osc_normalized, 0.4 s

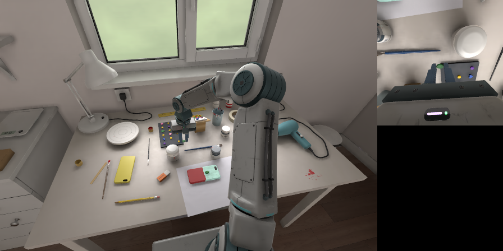R 575 45 799, 0 0 -100, -2 100 0, 19. Base. Head -11 42. Camera 5 134 1421, 72 -14 -67, -20 -98 0

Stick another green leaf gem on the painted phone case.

[-0.514, -0.186, -0.001, 0.000, 0.000, 0.000, 0.82, 0.000, 0.000, 0.000, 0.000, 0.000]
